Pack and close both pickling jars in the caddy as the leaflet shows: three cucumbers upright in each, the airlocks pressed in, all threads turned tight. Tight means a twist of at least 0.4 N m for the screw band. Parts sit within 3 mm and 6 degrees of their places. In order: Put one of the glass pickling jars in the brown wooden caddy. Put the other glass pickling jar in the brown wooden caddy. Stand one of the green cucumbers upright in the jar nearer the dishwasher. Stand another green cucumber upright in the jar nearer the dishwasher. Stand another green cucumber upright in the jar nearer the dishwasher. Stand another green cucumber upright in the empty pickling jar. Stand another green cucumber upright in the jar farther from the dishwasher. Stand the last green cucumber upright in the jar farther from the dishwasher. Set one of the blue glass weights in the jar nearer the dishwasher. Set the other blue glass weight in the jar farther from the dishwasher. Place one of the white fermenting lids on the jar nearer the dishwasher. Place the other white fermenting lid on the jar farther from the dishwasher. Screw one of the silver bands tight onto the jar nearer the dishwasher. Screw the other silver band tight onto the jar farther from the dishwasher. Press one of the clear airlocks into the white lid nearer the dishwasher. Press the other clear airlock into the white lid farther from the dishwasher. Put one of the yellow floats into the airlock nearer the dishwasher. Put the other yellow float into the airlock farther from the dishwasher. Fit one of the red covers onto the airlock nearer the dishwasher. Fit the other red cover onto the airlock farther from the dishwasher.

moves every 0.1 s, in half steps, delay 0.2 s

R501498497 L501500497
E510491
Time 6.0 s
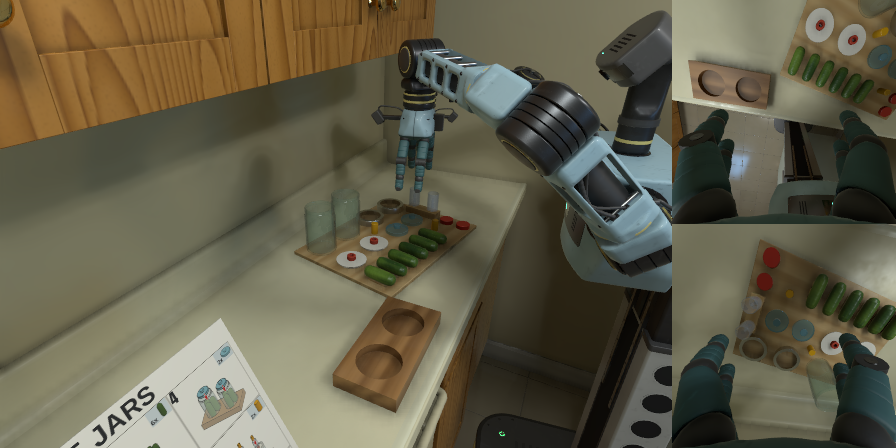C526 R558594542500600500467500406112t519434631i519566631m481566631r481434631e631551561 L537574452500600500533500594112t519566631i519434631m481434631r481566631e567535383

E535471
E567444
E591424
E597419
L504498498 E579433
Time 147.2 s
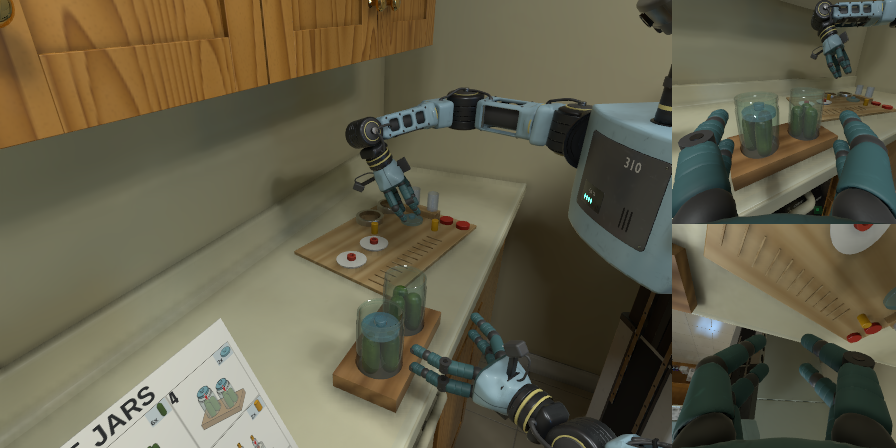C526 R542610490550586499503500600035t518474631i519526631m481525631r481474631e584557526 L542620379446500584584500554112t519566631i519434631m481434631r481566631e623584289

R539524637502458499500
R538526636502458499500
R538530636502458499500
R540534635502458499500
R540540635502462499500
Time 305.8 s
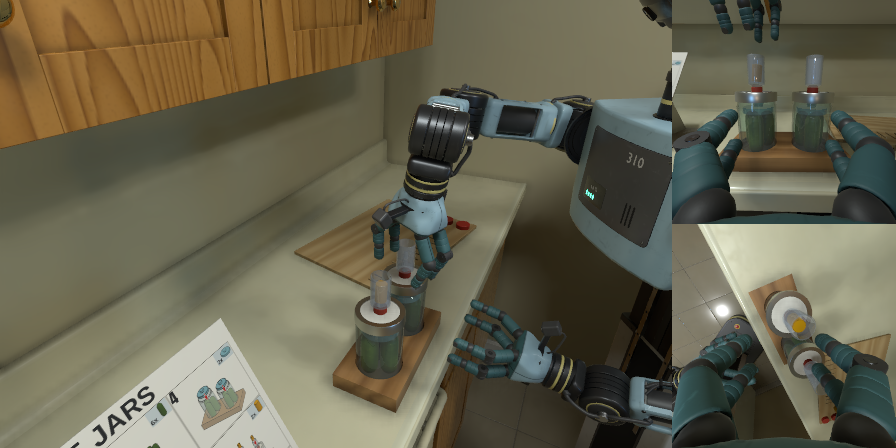C526 R525590392486598515437480575065t519459631i519540631m481540631r481460631e559545456 L553626392414483547548500588096t519557631i519444631m481444631r481556631e661610326

R504526500
R503534503
R503538503
R503534501
R503526501
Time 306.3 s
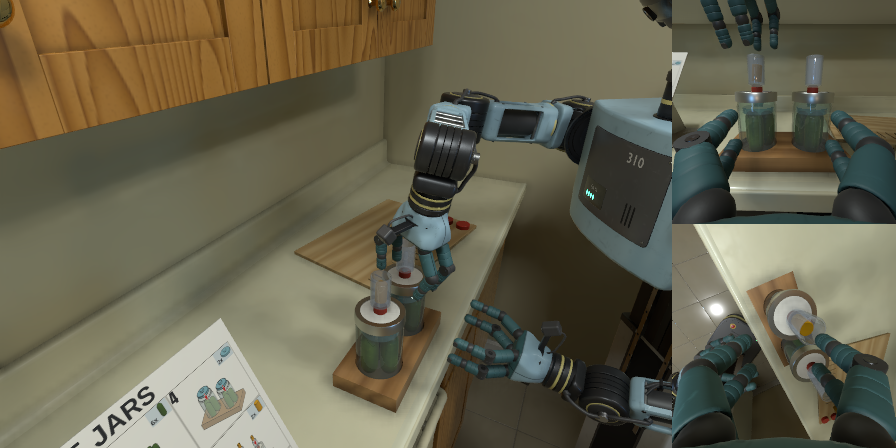C526 R526597392486597517437478574065t519459631i519540631m481540631r481460631e559548455 L553626392414483547548500588096t519557631i519444631m481444631r481556631e661610326

R503516501
hold
hold
R502500504
hold
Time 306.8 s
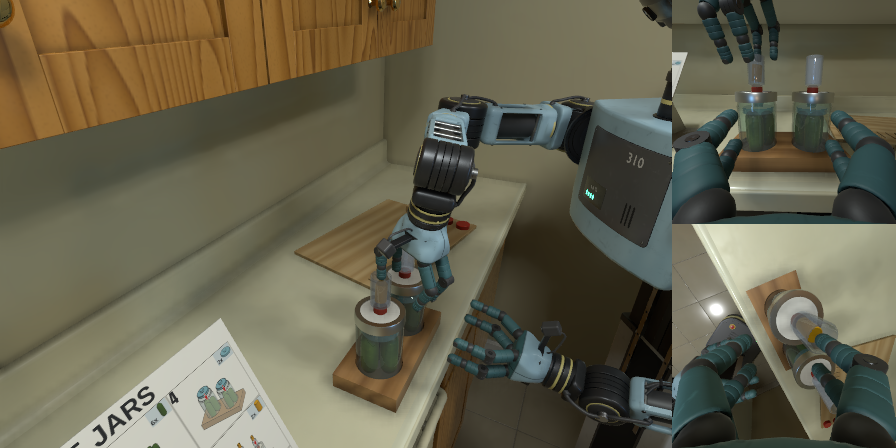C526 R526600392486597517437478574065t519459631i519540631m481540631r481460631e559550455 L553626392414483547548500588096t519557631i519444631m481444631r481556631e661610326

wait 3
R503500501498500501500
R503502501
R503504501
R502506504
R502508504
hold
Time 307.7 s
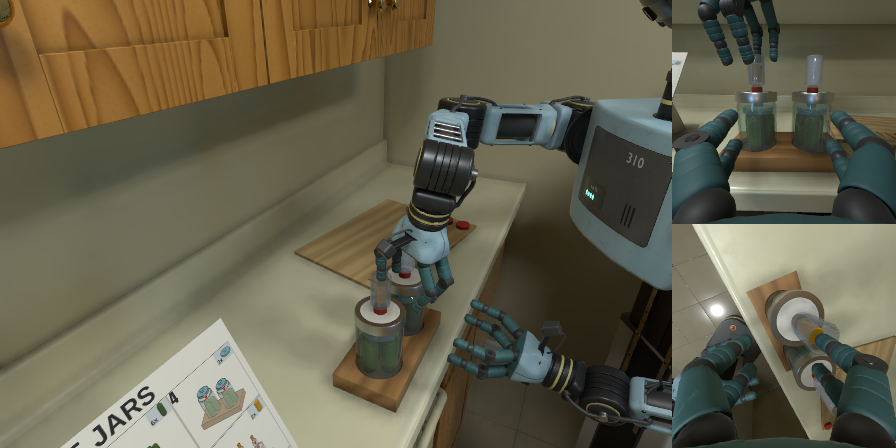C526 R526601392485598516437478574065t519459631i519540631m481540631r481460631e558550455 L553626392414483547548500588096t519557631i519444631m481444631r481556631e661610326

R503504501
hold
hold
hold
hold
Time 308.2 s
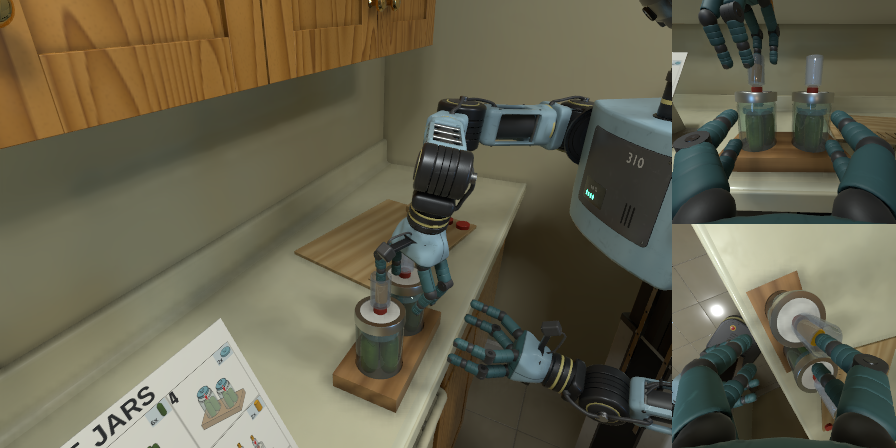C526 R526601392485598516437478574065t519459631i519541631m481540631r481460631e558550455 L553626392414483547548500588096t519557631i519444631m481444631r481556631e661610326

R503500501
R502500499
hold
hold
R502498499
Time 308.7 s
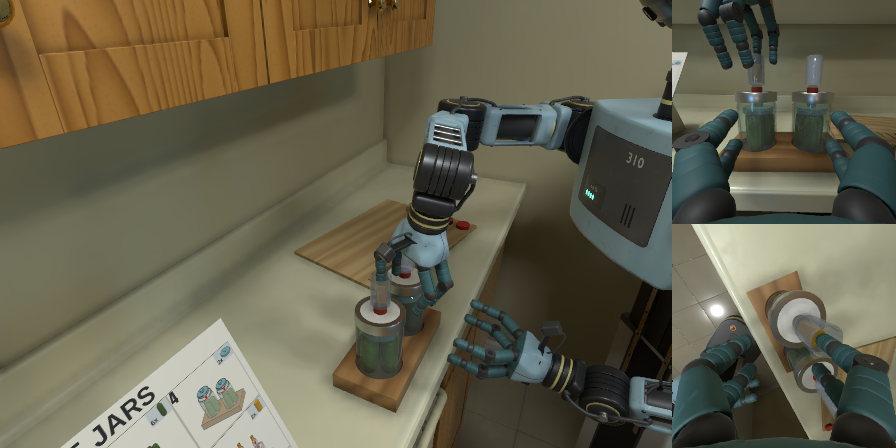C526 R526602391485598517437478575066t519459631i519541631m481540631r481460631e558550455 L553626392414483547548500588096t519557631i519444631m481444631r481556631e661610326

R501486502
R501476502i500499500
R503468501
R503468501
R503474501
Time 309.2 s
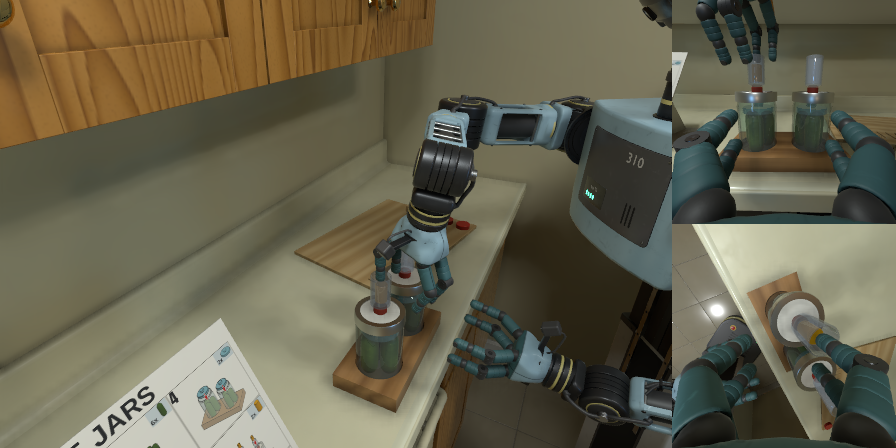C526 R525599391485598516437478575065t519459631i519541631m481540631r481460631e559549455 L553626392414483547548500588096t519557631i519444631m481444631r481556631e661610326

R503480503
hold
hold
hold
hold
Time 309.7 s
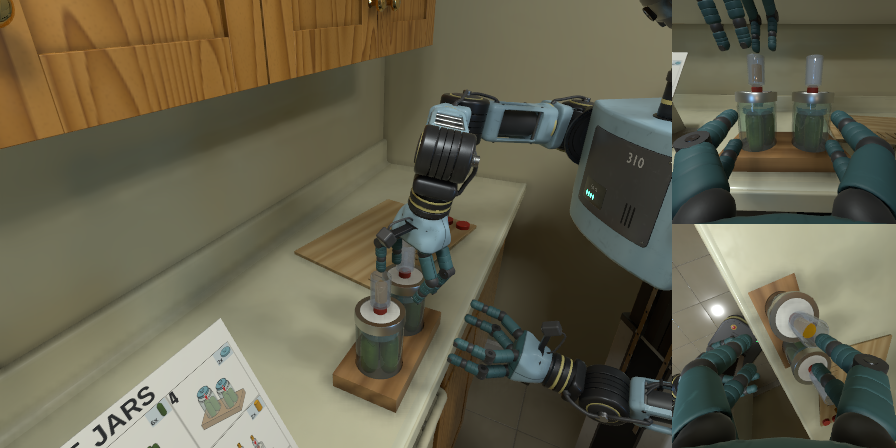C526 R526595391485598516437478574065t519459631i519541631m481540631r481460631e559547454 L553626392414483547548500588096t519557631i519444631m481444631r481556631e661610326

R503476507
R507458517t500506500i500494500m500494500r500506500
R516450545t500512500i500488500m500488500r500512500e499454546
R527458577499500498500t500512500i500488500m500488500r500512500e495458584
R537474610t500510500i500489500m500489500r500511500e495470619
R542490630498498494500t500504499i500494499m500494499r500506499e498492637
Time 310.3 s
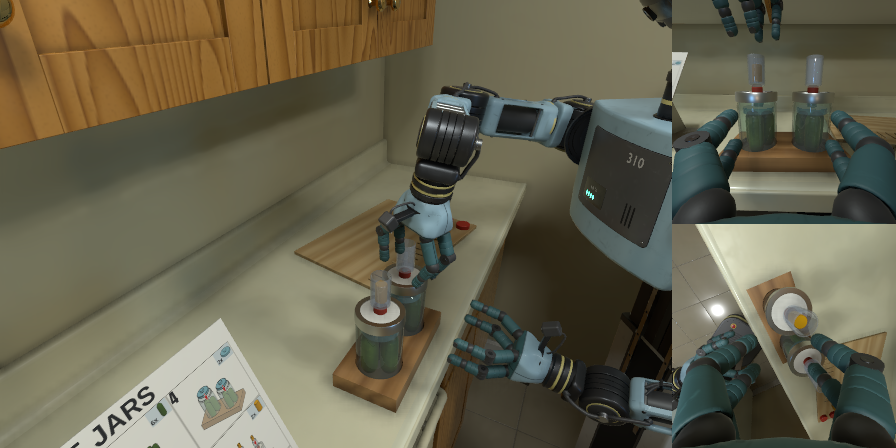C526 R528588398485598516437478574043t519471631i519530631m481530631r481470631e559542460 L553626391414482547548500588096t519557631i519444631m481444631r481556631e661610326

R545506637498496494500t500503500i500496500m500496500r500504500e507504644
R546514639497496493500t500503500i500495499m500496499r500505499
R547520636497496493500t500502500i500499500m500499500r500501500
R547524636497496493500t500503499i500495499m500495499r500505499
R547528636497496493500t500499500i500501500m500501500r500499500
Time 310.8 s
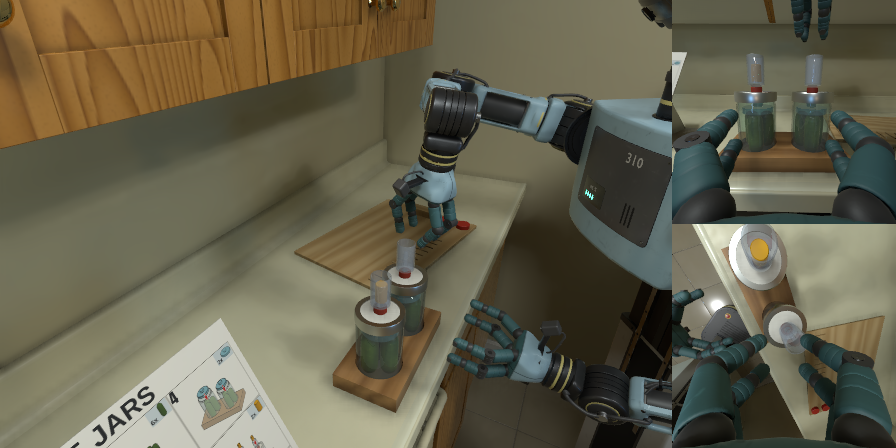C526 R536590425487598513434482573032t519476631i519524631m481524631r481477631e560542489 L553626392414483548548500588096t519557631i519444631m481444631r481556631e661610326

R547532636497496493500
R547534636498496494500t500499501m500502501
R547536636498496494500
R546538634498496494500
R546538634497496493500
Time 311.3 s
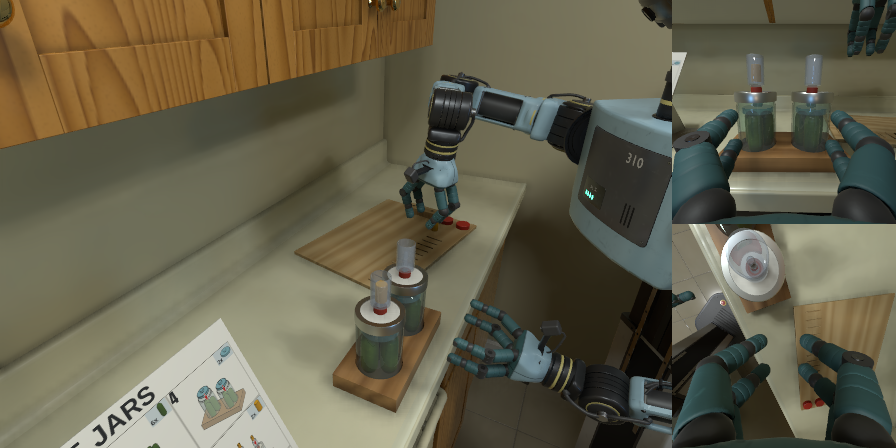C526 R545596452490599509431486571033t519476631i519524631m481525631r481476631e574548516 L553626392414483548548500588096t519557631i519444631m481444631r481556631e661610326

R547540632497494493500
R547542632497494493500
R547542630497494493500
R547544630
R545544631498496494500
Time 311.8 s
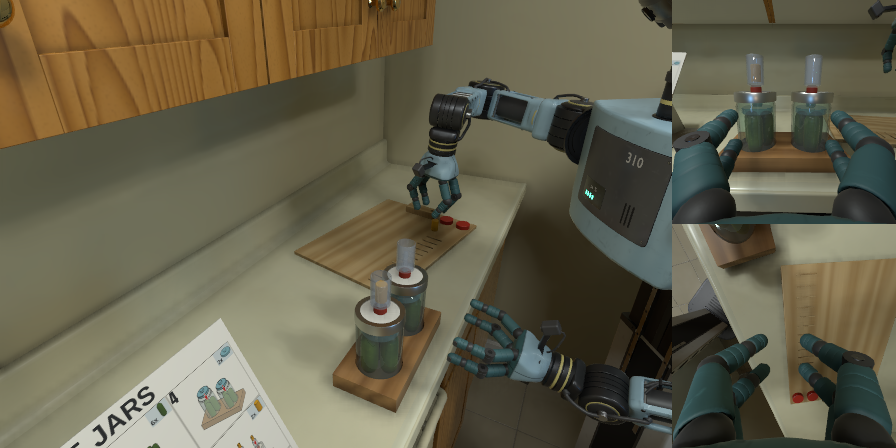C526 R553603476493600506428491569033t519476631i519525631m481525631r481476631e600555535 L553626392414483548548500588096t519557631i519444631m481444631r481556631e661610326

R547546630498496494500
R547546630498496494500
R546546628498496494500
R545548626498494494500e609502492
R543550627498494494500e594500487
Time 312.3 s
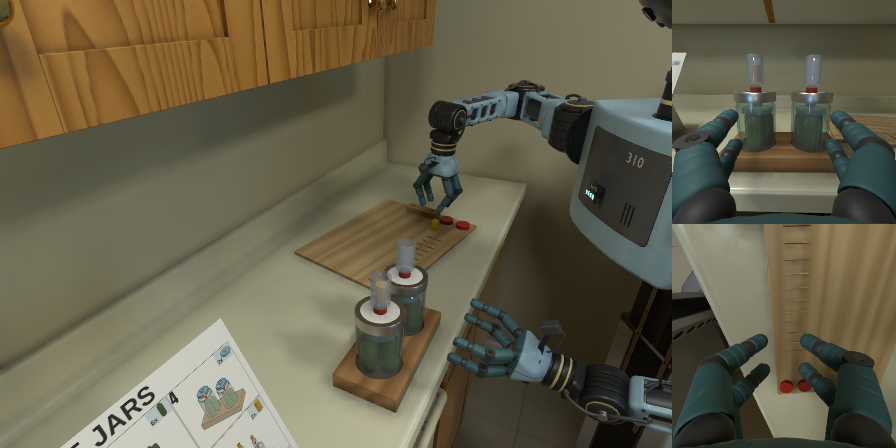C526 R563614505497600502426496567033t519476631i519525631m481525631r481476631e629557540 L553626392414483548548500588096t519557631i519444631m481444631r481556631e661610326

R543552625e578500485
R542554623498496496500e563498485
R541558615e547498487
R535560602e533500491
R526558574
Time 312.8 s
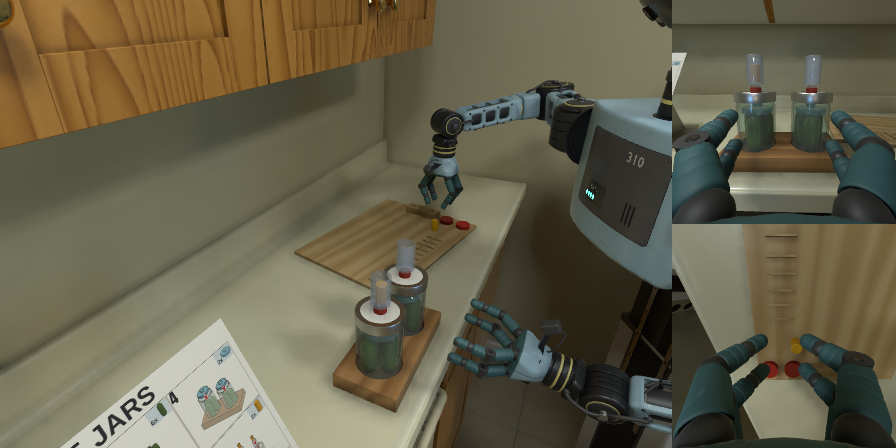C526 R570624527500600500424500565033t519476631i519525631m481524631r481476631e645557537 L554626392414483547548500588096t519557631i519444631m481444631r481556631e661610326

R516552545502500499500
R508536520
hold
hold
hold
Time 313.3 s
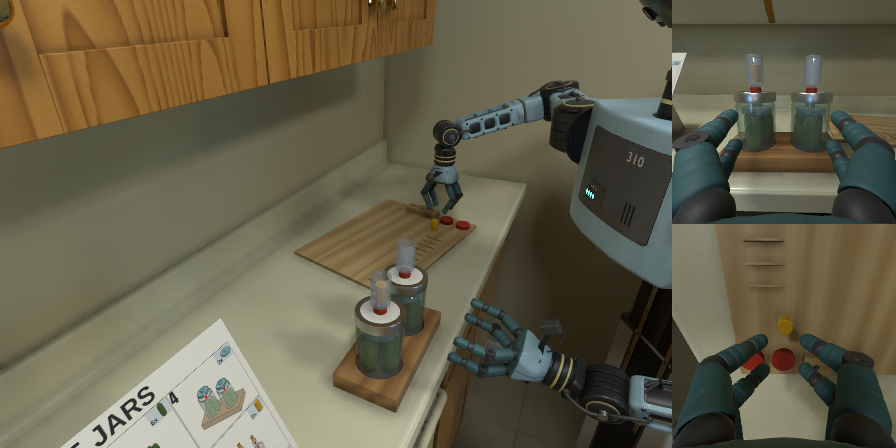C526 R574633538500600500424500564033t519476631i519525631m481524631r481476631e647557536 L553626392414483547548500588096t519557631i519444631m481444631r481556631e661610326

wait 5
R498498494
R497498493
hold
hold
hold
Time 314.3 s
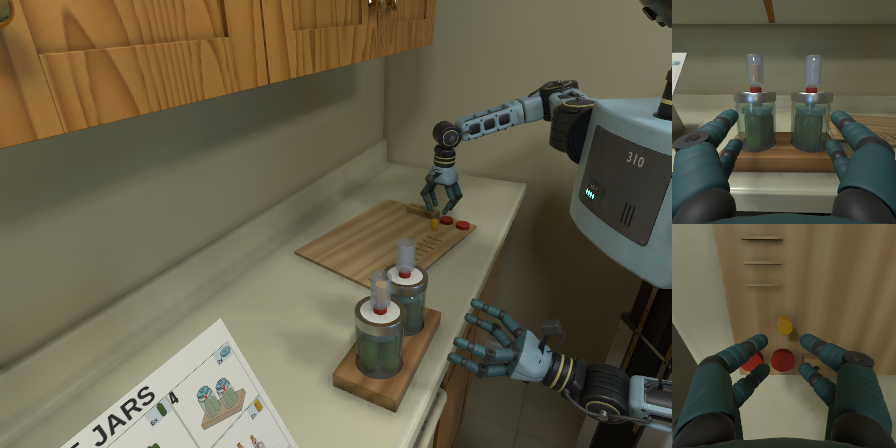C526 R573633537500600500424500565033t519476631i519525631m481524631r481476631e647557536 L553626392414483547548500588096t519557631i519444631m481444631r481556631e661610326

R499516498
R497532497
R497542497500498500500
R499542498
R499534498
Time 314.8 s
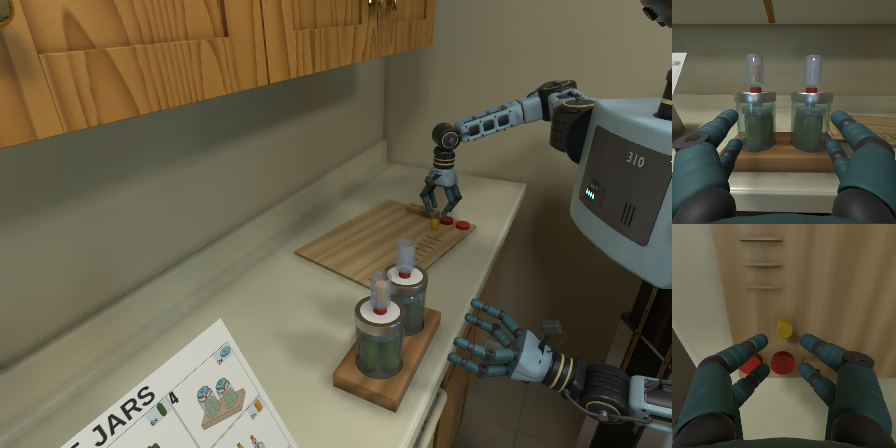C526 R573636537500600500424500564033t519476631i519525631m481524631r481476631e645557537 L554626392414483547548500588096t519557631i519444631m481444631r481556631e661610326

R501526497
R501514497
R501506497
hold
Rt500506500i500495501m500494500r500505501
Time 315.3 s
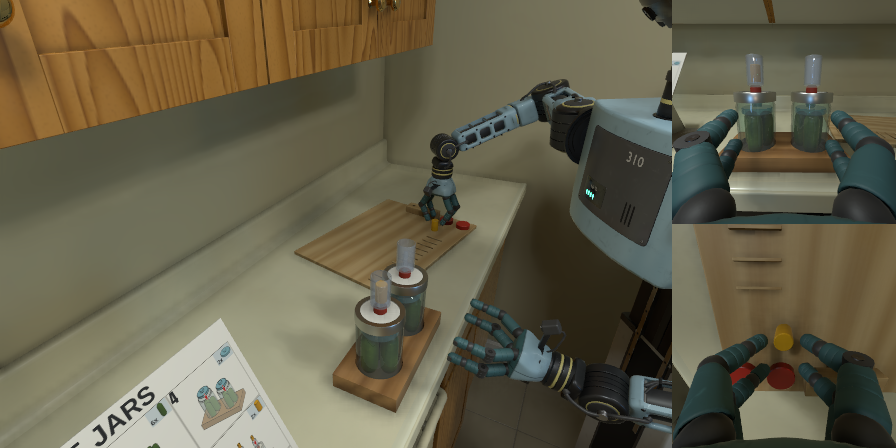C526 R573643537500600500423500564033t519476631i519525631m481524631r481476631e643557537 L553626392414483547548500588096t519557631i519444631m481444631r481556631e661610326

Rt500512500i500489501m500488500r500511501
Ri500488500r500511500
Rt500506500i500494500m500494500r500506500
Rt500502499i500496499m500498499r500502499
Rt500505497i500491496m500495497r500506497
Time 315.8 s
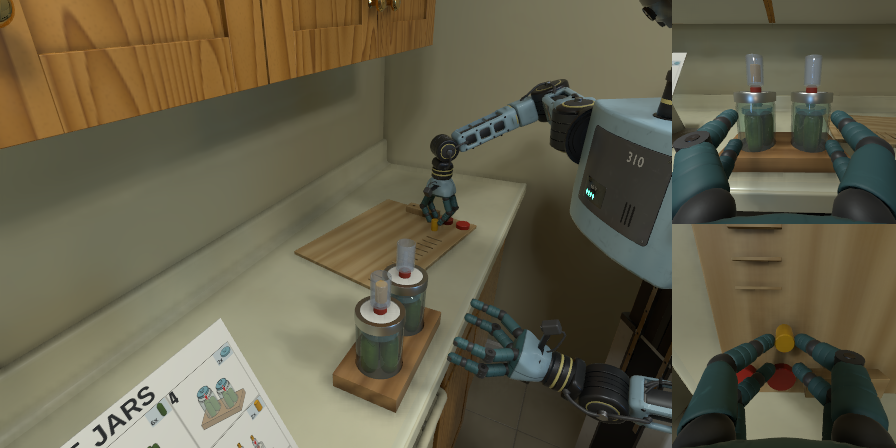C526 R573643537500600500423500564017t519485632i519518632m481514631r481486631e643557537 L553626392414483547548500588096t519557631i519444631m481444631r481556631e661610326

Rt500507496i500488495m500492496r500508496
Rt500507497
Rt500508498m500495498r500505498
hold
Rm500498500r500502500
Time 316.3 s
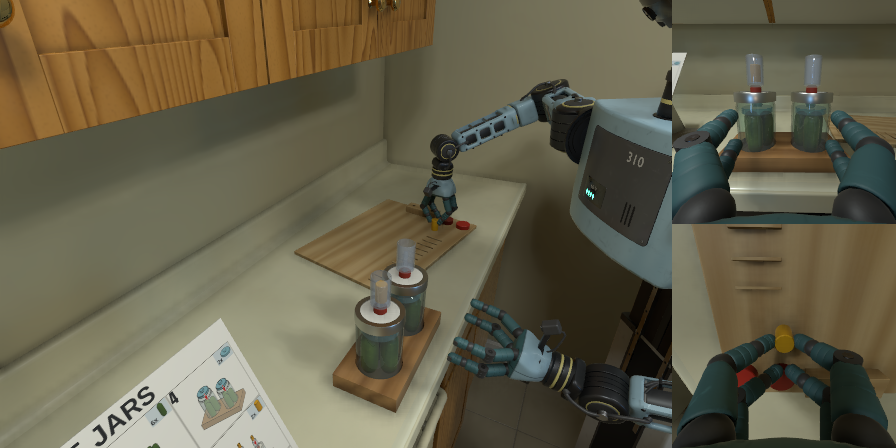C526 R573643537500600500423500564015t519485631i519516631m481507628r481492628e643557537 L553626392414483547548500588096t519557631i519444631m481444631r481556631e661610326

hold
hold
R500478496
R497458488
R490440465e510504498
R480434441
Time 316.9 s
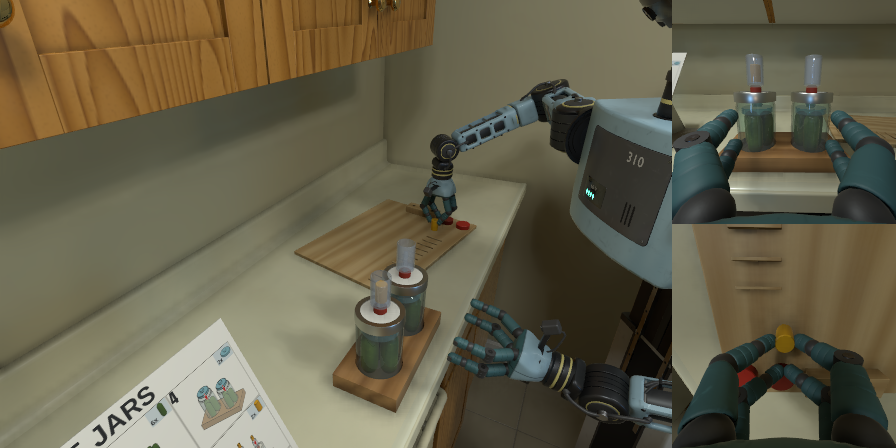C526 R573641537500600500423500564015t519486631i519517631m481507628r481493628e643557537 L553626392414483547548500588096t519557631i519444631m481444631r481556631e661610326

R471432414
R465430398
R461432389
R460432382
R460434380
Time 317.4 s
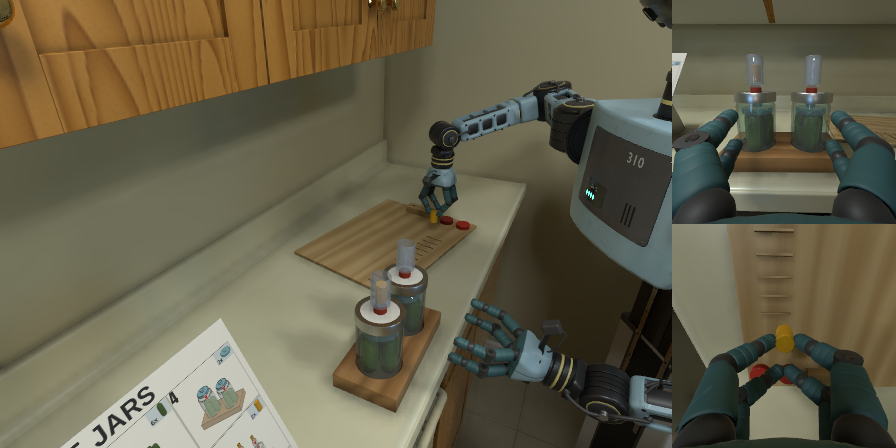C526 R567627521500600501423500564015t519486631i519517631m481507628r481493628e640557538 L554626392414483547548500588096t519557631i519444631m481444631r481556631e661610326

R460434380
R460436380
R459438379
R459438379
R459440379e377486479
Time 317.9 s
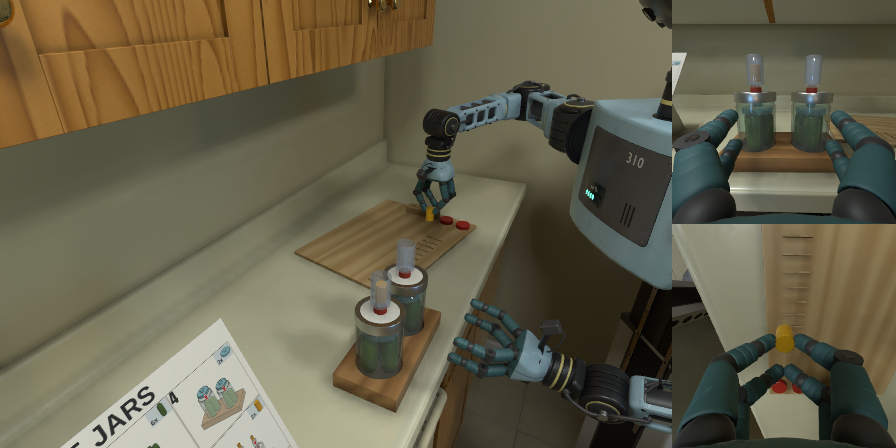C526 R559615500500600501423500564015t519486631i519517631m481507628r481493628e622557540 L553626392414483547548500588096t519557631i519444631m481444631r481556631e661610326

R459440379e374480467
R459440379e375472458
R461442378
R461442378
R461442378
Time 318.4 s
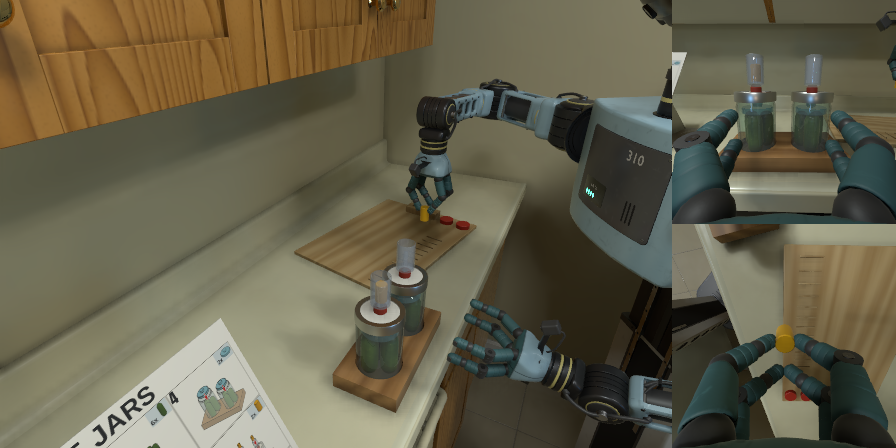C526 R550602473501600501423500564015t519486631i519517631m481507628r481493628e596554533 L553626392414483547548500588096t519557631i519444631m481444631r481556631e661610326

R460444376
R460446376
R460448376e412466400
R461450378e423466397
R460454380e435464395
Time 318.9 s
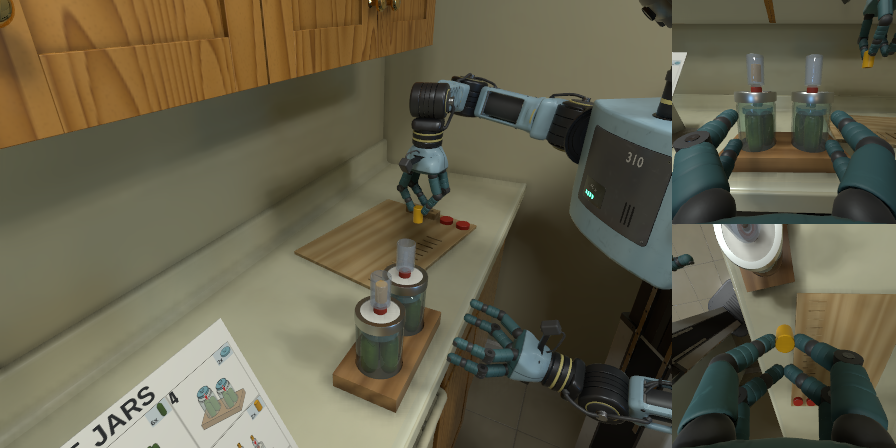C526 R541590449501600501423500564015t519486631i519517631m481507628r481493628e574548516 L553626392414483547548500588096t519557631i519444631m481444631r481556631e661610326

R464464391
R471476408
R481498437
R487516464
R495520487
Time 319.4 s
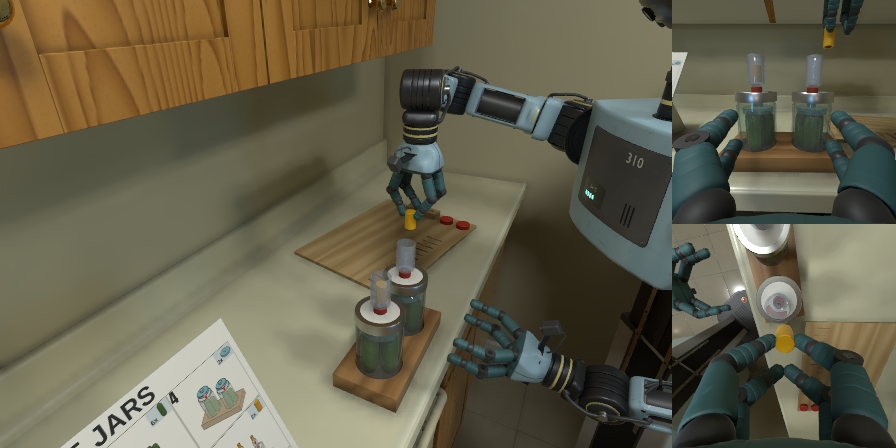C526 R534584429501600501423500564015t519486631i519517631m481507628r481493628e563542497 L553626392414483547548500588096t519557631i519444631m481444631r481556631e661610326

hold
hold
R503500501498502501500
hold
hold
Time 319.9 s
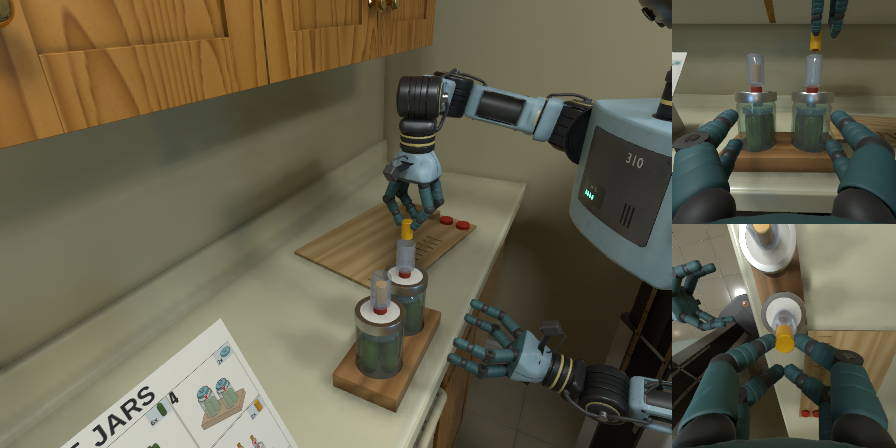C526 R533587426500600500423500564015t519486631i519517631m481507628r481493628e562543495 L553626392414483547548500588096t519557631i519444631m481444631r481556631e661610326

hold
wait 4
R505500502
hold
hold
hold
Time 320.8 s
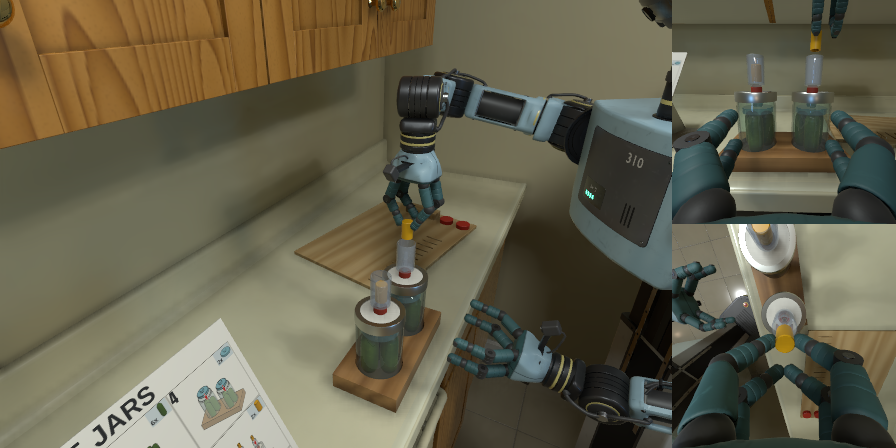C526 R533587426500600500424500565015t519486631i519517631m481507628r481493628e562543496 L553626392414483547548500588096t519557631i519444631m481444631r481556631e661610326

hold
R503500501500498504500
R504500500497498508500
R504502500497498508500
R504504500497500508500
R504514500
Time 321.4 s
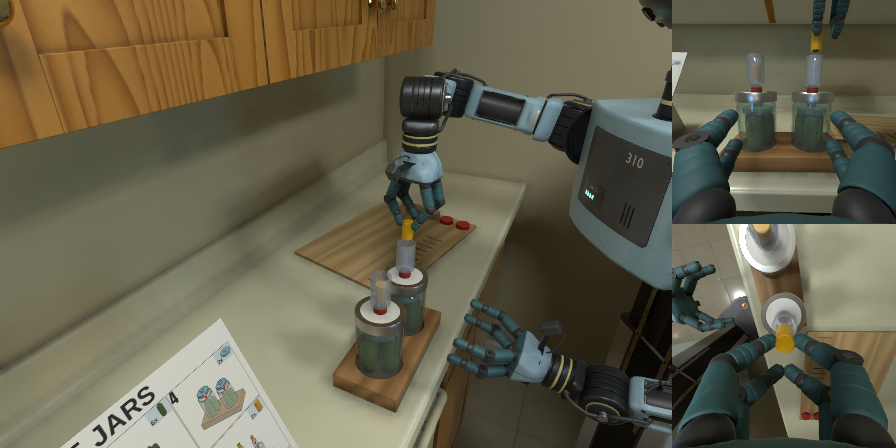C526 R533587426497600499423499564015t519486631i519517631m481507628r481493628e563543497 L553626392414483547548500588096t519557631i519444631m481444631r481556631e661610326

R504524498
R502530499
R503532501
R503526501
R503518501
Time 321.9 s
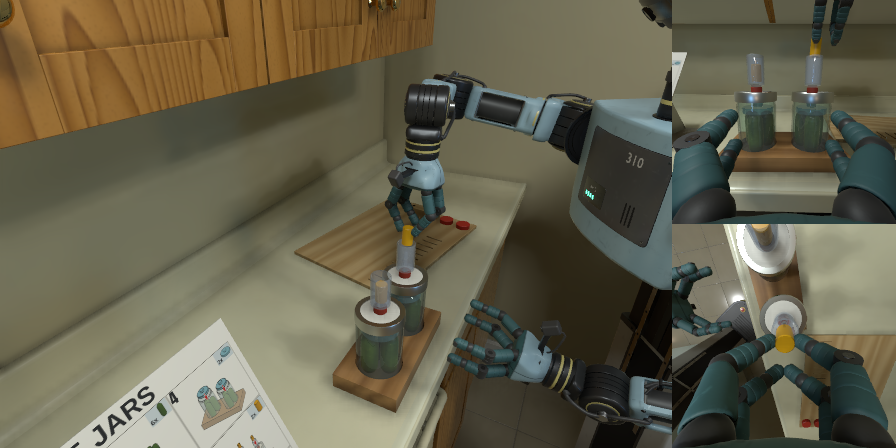C526 R534592426495600498423498564015t519486631i519517631m481507628r481493628e563545498 L553626392414483547548500588096t519557631i519444631m481444631r481556631e661610326

R503510501
hold
hold
hold
hold
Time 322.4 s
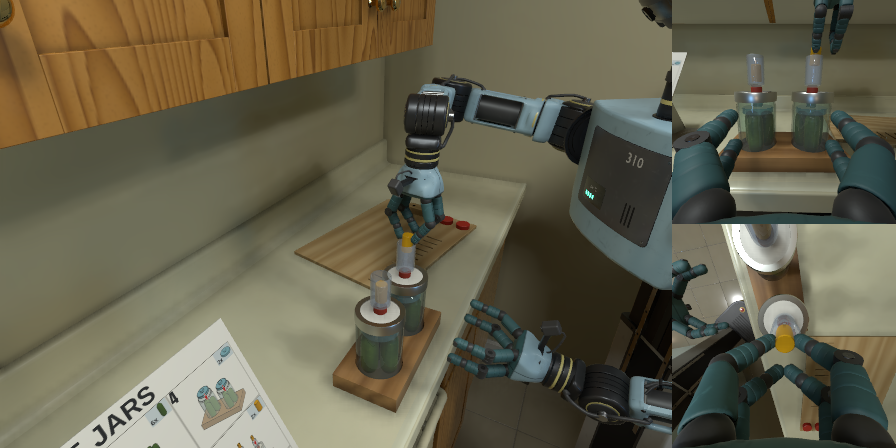C526 R534594426495600498423498564015t519486631i519517631m481507628r481493628e563547498 L553626392414483547548500588096t519557631i519444631m481444631r481556631e661610326

Rt500503499i500494498m500499500r500501500
Rt499500500i500501500m500501500r500500501
Rt500498500i500502500m500502500r500498500
Rt500496500i500504500m500504500r500496500
Rt501493500i500506500m500509501r500490501
Rt500495500i500504500m500510502r500490502
Ri500501500m500509502r500491502
